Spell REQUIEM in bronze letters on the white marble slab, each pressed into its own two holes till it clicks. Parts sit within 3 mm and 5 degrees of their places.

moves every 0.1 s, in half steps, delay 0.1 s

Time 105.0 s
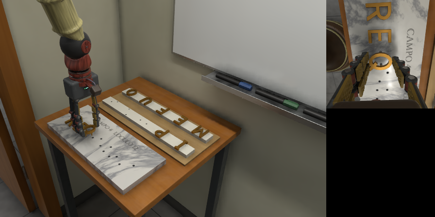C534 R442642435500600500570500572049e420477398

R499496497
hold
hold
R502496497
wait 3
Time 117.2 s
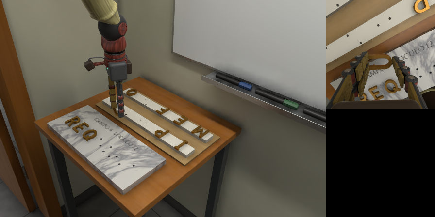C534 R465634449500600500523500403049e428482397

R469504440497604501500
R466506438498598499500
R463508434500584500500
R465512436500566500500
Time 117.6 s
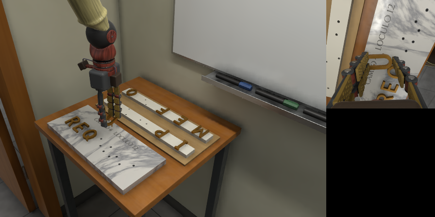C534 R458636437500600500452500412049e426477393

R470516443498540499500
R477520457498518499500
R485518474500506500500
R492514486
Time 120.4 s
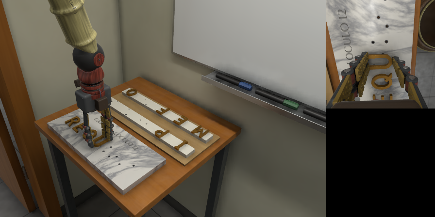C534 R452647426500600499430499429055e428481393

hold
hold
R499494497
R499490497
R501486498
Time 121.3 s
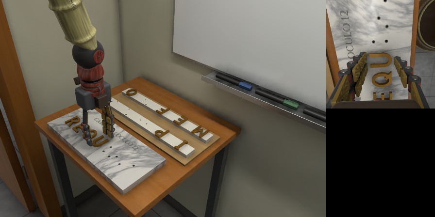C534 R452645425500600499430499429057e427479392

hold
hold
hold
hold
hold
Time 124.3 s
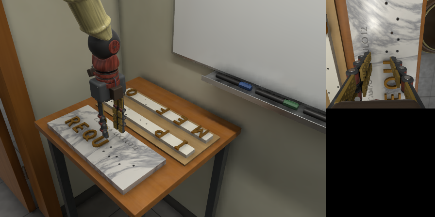C534 R466637425500600500430500429039e432476386

R609492495
R607496494
R606500496
R602504495
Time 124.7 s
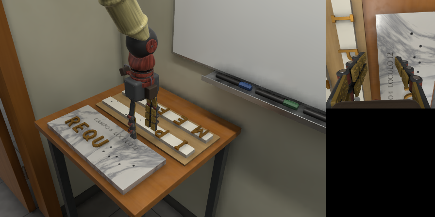C534 R490636424499600499430499429062e444482383

R592508496
R579510498
R560512498
R546514498
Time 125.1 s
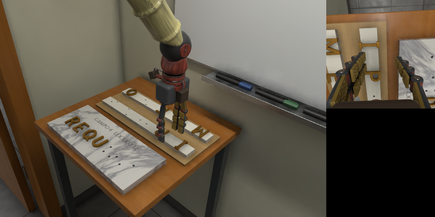C534 R511638423499600499430499429062e453491381

R526516500
R512512500
R503506499
hold
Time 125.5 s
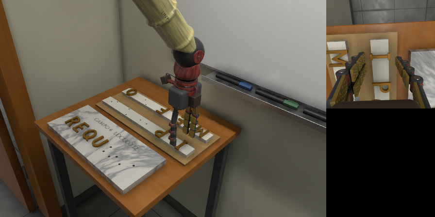C534 R518642423499600499430499429062e457497380

hold
hold
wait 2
R497494501
hold
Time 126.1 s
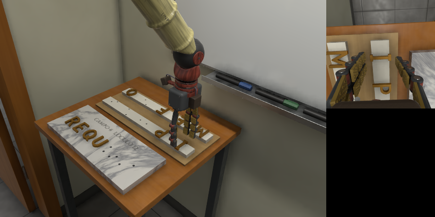C534 R518642423500600499430500429062e457497380

hold
hold
R497504498
R498512496503500499500
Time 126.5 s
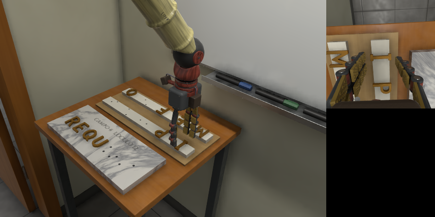C534 R518642423500600499430500429062e457497381

R498516496
R499514497
R498510499
R498506499500500500474
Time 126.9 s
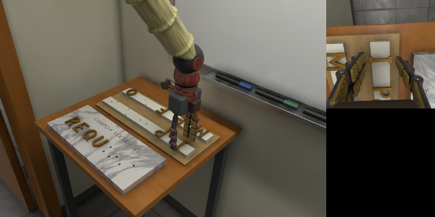C534 R518646423500600500430500429062e458500381

R498502499
hold
hold
hold
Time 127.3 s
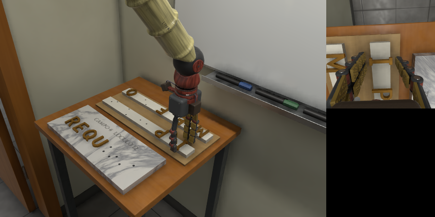C534 R518647423500600500430500429058e459501381

hold
hold
hold
R496488500
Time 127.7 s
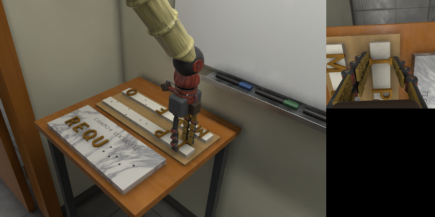C534 R518647423500600500430500429049e459501381

R496476500
R491464499
R481458497500496500500
R455458496500480500500
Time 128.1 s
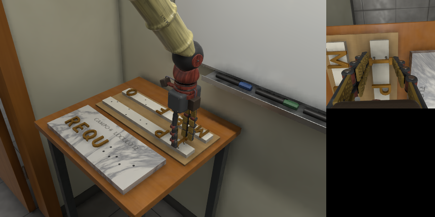C534 R517642423500600501430501429049e458498380

R433462494499458502500
R426470494499430502500
R432478495499408502500
R440488493499398502500
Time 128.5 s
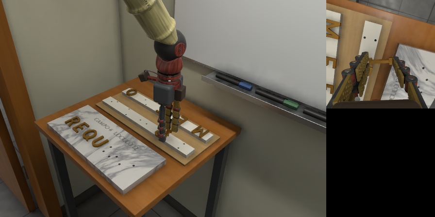C534 R503635422500600500471500404049e449485380

R447492495499396502500
R449494494499396502500
R453492496500396500500
R454494495500396500500
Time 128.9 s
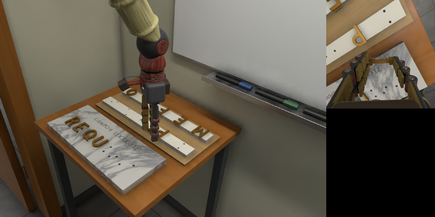C534 R492634421500600500546500411049e444480380

R454494495499396502500
R454496495501396503500
R453498496501396503500
R451500495500396500500
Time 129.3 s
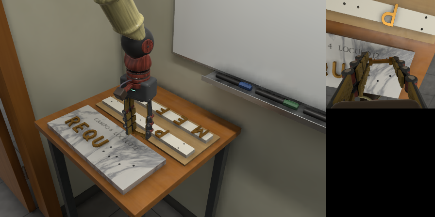C534 R483634420499600500595500469049e440477381

R451500495500398500500
R447500495502400501500
R444502495502404501500
R440508493500414500500
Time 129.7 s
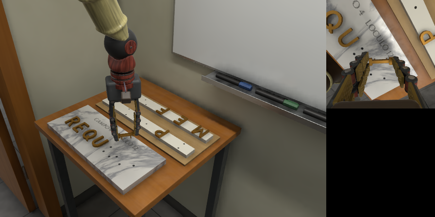C534 R473635420500600500594500533049e436475382

R440512493500430500500
R445518494499456502500
R455520496501478503500
R473518497502492501500
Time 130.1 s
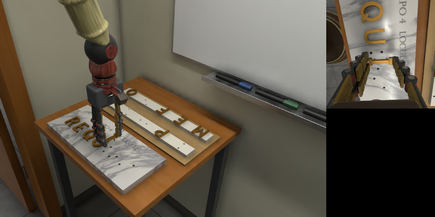C534 R461639419500600499571501571049e431475385

R486516496
hold
hold
hold
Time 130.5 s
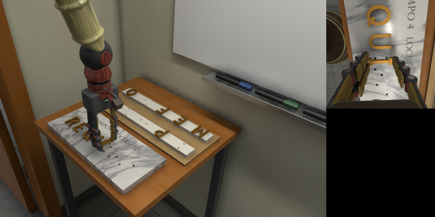C534 R459642419500600500570500571049e431477386

hold
hold
hold
R499498497
hold
R501498498
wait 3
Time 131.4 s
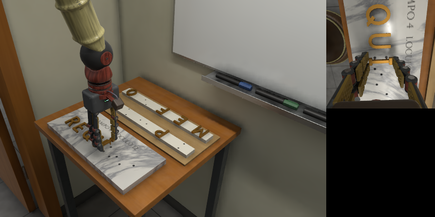C534 R459642419500600500570500571049e431477386

R498498499500498500500
R499502497
R500506496500498500500
R499506497
R500506500
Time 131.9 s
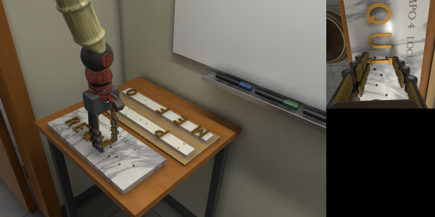C534 R460643418500600500569500572049e431478386

R500508500
R499508497
R499508497
R498508499
